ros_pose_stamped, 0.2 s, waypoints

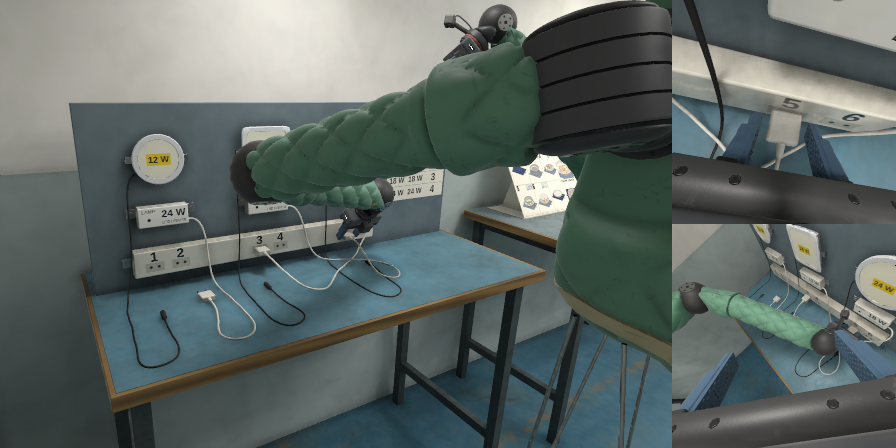R 705 -104 524, 29 70 -66, 85 -50 -16, 110. L 943 -37 73, 67 1 -74, 1 -100 0, 50. Camera -200 709 527, 81 -50 -30, -52 -86 3
right_pose: {position: {x: 0.7052, y: -0.1040, z: 0.5238}, orientation: {x: -0.807, y: -0.421, z: -0.317, w: 0.267}}
right_gripper: {position: 0.1100}
left_pose: {position: {x: 0.9427, y: -0.0369, z: 0.0730}, orientation: {x: -0.934, y: -0.005, z: -0.358, w: 0.003}}
left_gripper: {position: 0.0498}

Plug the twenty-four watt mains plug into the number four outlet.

right_pose: {position: {x: 0.7053, y: -0.1040, z: 0.5237}, orientation: {x: -0.807, y: -0.421, z: -0.317, w: 0.267}}
left_pose: {position: {x: 0.9243, y: -0.0300, z: 0.0905}, orientation: {x: -0.934, y: -0.002, z: -0.357, w: 0.002}}
